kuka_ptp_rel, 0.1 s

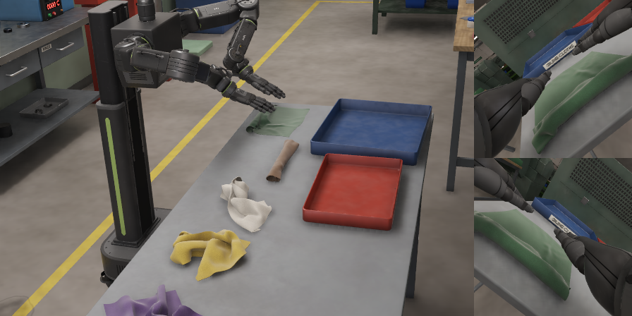R joints 98 36 -120 131 27 -71 115, 463 -61 864, 17 14 -98, 98 5 17, 25, tips 47 87 63, 22 120 81, 4 129 86, -15 122 82, -34 104 71. L joints 103 36 -125 131 26 -65 115, 465 69 864, 16 -14 -98, -98 9 -17, 23, tips 46 -88 62, 22 -118 85, 4 -129 86, -15 -122 81, -33 -103 71. Torso joints 657. Base. Camera 1132 -2222 1757, -29 86 -43, 95 30 -5

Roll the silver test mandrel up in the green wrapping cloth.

R: PTP_REL {A1 -0.42, A2 -0.13, A3 -1.29, A4 0.39, A5 -3.16, A6 0.32, A7 0.66}
R: GRIP(24.5)
L: PTP_REL {A1 -0.52, A2 -0.22, A3 -1.11, A4 0.36, A5 -3.01, A6 0.08, A7 0.79}
L: GRIP(23.0)
